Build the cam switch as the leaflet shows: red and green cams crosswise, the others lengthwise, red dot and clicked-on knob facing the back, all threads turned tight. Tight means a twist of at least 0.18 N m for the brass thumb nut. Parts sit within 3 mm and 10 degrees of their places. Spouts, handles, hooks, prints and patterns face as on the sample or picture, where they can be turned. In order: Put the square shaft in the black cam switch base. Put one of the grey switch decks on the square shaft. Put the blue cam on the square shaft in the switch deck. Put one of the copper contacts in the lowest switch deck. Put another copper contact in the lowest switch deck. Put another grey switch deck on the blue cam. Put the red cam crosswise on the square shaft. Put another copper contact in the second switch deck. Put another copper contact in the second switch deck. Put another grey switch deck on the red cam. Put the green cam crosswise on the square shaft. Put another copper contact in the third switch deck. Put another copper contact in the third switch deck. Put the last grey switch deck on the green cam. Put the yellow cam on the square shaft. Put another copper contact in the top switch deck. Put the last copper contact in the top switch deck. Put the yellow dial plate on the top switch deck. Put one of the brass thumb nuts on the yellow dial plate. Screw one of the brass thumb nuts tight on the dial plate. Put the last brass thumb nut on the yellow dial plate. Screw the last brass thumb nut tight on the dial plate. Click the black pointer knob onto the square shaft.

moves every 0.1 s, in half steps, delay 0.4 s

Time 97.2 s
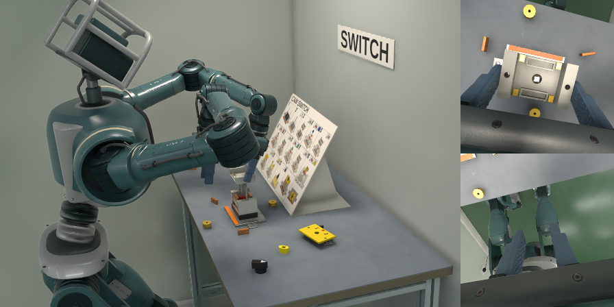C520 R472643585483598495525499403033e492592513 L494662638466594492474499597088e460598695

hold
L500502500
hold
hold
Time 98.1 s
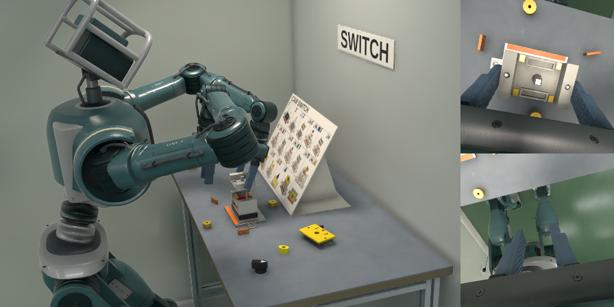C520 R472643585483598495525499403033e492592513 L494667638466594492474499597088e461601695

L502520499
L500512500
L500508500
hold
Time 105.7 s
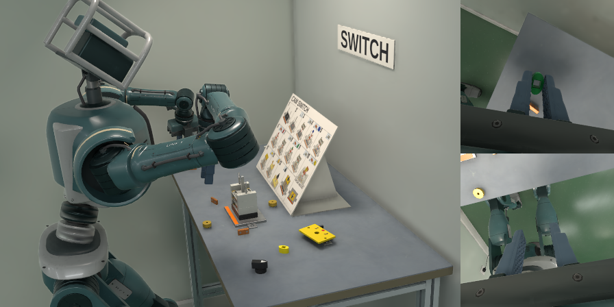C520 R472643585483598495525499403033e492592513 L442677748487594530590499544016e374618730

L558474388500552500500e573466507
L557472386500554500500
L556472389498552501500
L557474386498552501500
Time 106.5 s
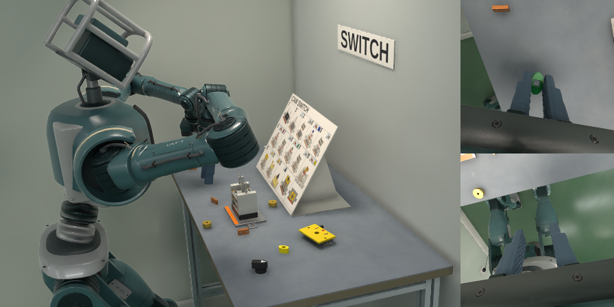C520 R472643584483598495525499403033e492592513 L465665702510594533596500471016e400608733

L557474386498554501500e593468449
L557474384499554498500
L556478382499552498500
L552482390498548501500
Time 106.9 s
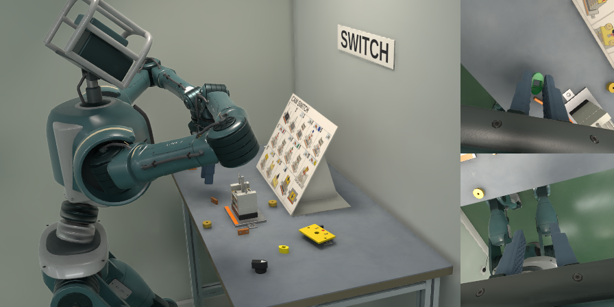C520 R472643585484599495525499403033e492592514 L476660678522594527578500437016e422600727

L547490400498544501500
L537500422499536498500
L527512446499526498500e533502465
L514522471500514500500
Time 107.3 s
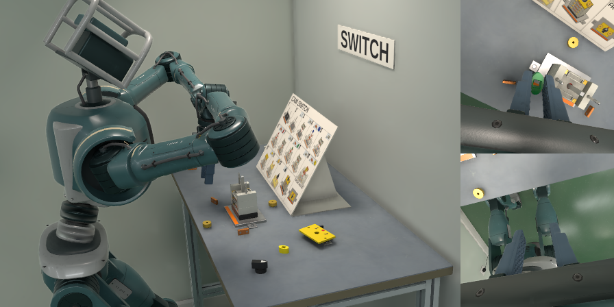C520 R472643584483599495525499403033e492592514 L488655654530594518549501413016e441594715

L505524488
L501516498
L501506502
hold
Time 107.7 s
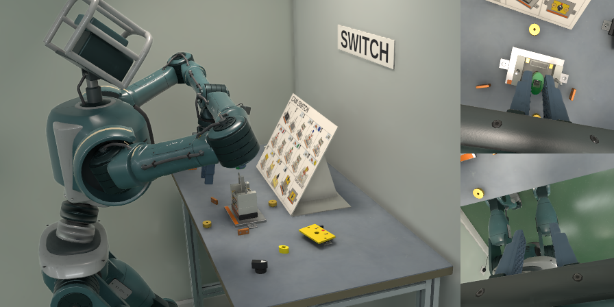C520 R472643584483598495525499403033e492592514 L495655640533594510527501404016e452594705

hold
L501502502498500501500
hold
L501506502
L502510499
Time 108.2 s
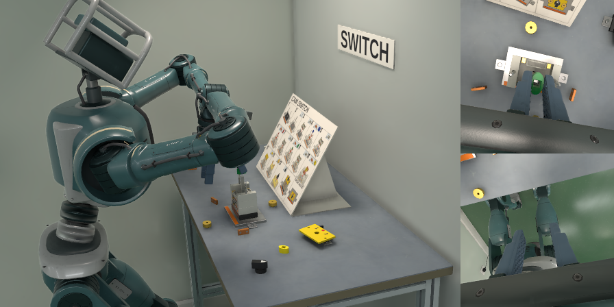C520 R472643585483599495525499403033e492592513 L495658639533594510527501404016e453595704

L500512500
L500512500
L500514500
L500520500
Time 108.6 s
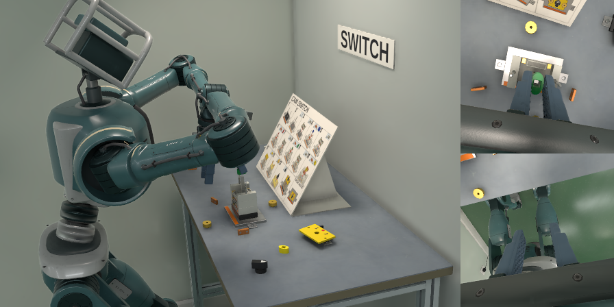C520 R472643585483599495525499403033e492592513 L495659639533594509527500404016e453595704

L500530500
L500540500
L500546500
L500544500
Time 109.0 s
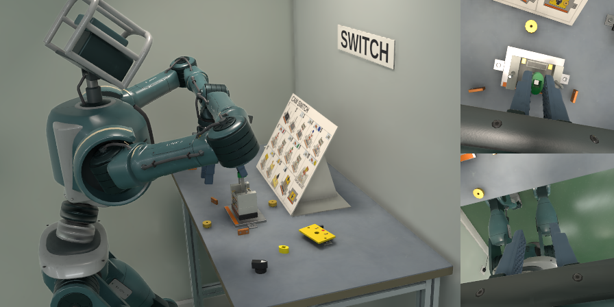C520 R472643585483598495525499403033e492592513 L495661639533594509527500404016e454597704

L500534500
L500522500
L500514500
L500510500
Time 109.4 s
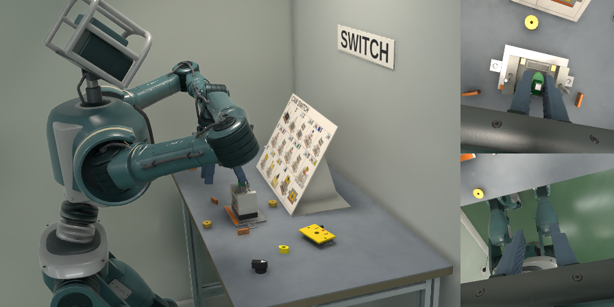C520 R472643585483598495525499403033e492592513 L496669639533594509527500404016e455601704

hold
hold
L500502500500500500510
L500502500500500500507
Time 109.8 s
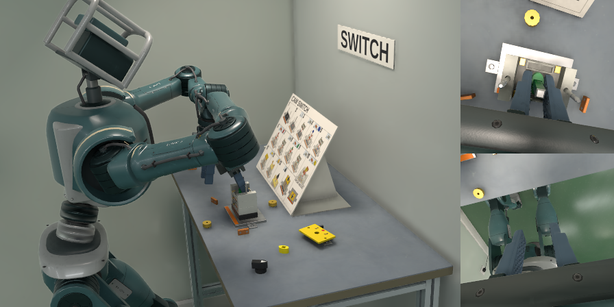C520 R472643585483599495525499403033e492592513 L496675639533594509527500404016e456604703

hold
hold
L499498498
L500488500
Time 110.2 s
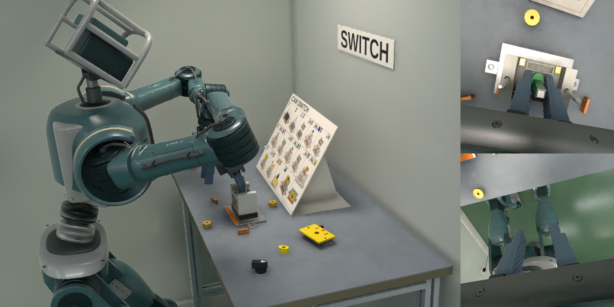C520 R472643585483599495525499403033e492592513 L496675639533594509527500404020e456605703

L500472500
L500444500e490464503
L499424502500500500523e485452505
L492420509500498500500
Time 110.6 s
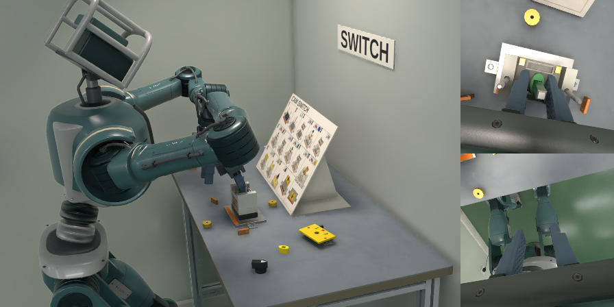C520 R472643585483598495525499403033e492592513 L496675639533594509527500404023e456605703

L479436519500494500500
L461462537500490500500
L445488552500484500500
L436518564500478500500
